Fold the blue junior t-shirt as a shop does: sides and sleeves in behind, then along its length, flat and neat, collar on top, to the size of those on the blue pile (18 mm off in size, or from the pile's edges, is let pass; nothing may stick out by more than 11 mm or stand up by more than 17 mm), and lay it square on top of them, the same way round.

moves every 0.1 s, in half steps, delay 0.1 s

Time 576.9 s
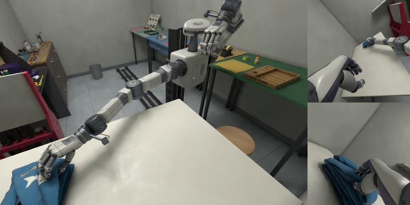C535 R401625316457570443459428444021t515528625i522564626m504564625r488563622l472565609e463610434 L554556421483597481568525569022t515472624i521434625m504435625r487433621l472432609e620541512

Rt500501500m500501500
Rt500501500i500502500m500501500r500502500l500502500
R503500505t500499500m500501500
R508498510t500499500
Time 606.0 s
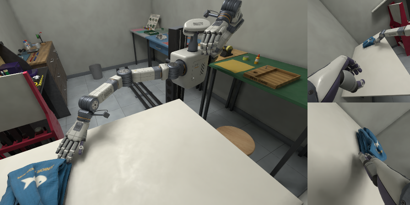C535 R402646358481597485481482404031t556604574i526646594m504655599r482644598l460623585e444606464 L555556421483597481568525569022t515472624i521434625m504435625r487433621l472432609e620541512

R503506514i502495506m502496505
R503506514i501495506m502496505
R503506514
R503506514i501493507m502495506
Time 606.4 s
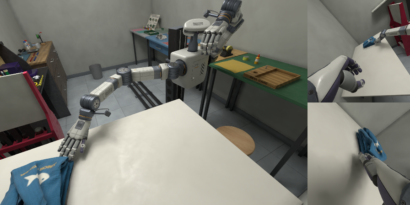C535 R403646360481597485481481404031t556604574i527645595m504655600r482644598l460623585e443605467 L555556421483597481568525569022t515472624i521434625m504435625r487433621l472432609e620541512

R501506511i501493507m502495506
Ri501493507m502494506
R500508504i501493507m501495506
Ri500493507m501495506
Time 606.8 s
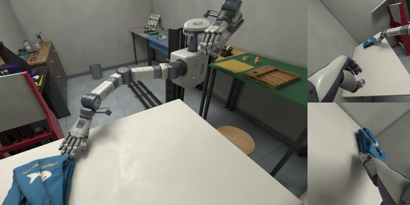C535 R404645361481597485481481404030t556604574i527644596m505654601r482644598l460623585e442605470 L555556421483597481568525569022t515472624i521434625m504435625r487433621l472432609e620541512

Ri500493508
hold
R505510504m501496504
R515510506i501494506m501495505
R525510509505502497500i501494506m502497503
